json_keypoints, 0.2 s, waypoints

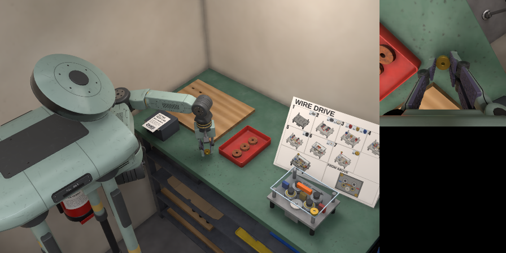R 601 11 47, 0 0 -100, -81 59 0, 26. Camera -169 -1031 1335, 42 62 -66, 77 -63 -10
{"arm": {"points": [601.1, 11.3, 167.0, 619.9, -2.3, 47.0, 582.8, 24.6, 46.9]}}

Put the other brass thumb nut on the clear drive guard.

{"arm": {"points": [614.0, -25.0, 194.0, 631.3, -33.7, 74.1, 597.3, -16.7, 74.0]}}
